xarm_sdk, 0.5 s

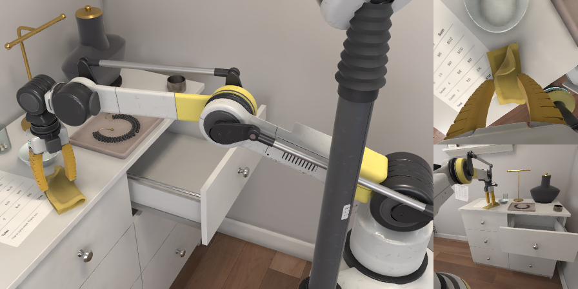R 525 642 856, 2 3 -100, 27 -96 -2, 54. Camera -542 606 1680, 76 -29 -58, -36 -93 -1
arm.set_servo_cartesian([525.1, 642.5, 855.5, -179.0, -1.7, 15.5])
arm.set_gripper_position(413)

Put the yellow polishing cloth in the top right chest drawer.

arm.set_servo_cartesian([528.9, 624.3, 881.4, -179.8, -0.3, 15.5])
arm.set_gripper_position(353)
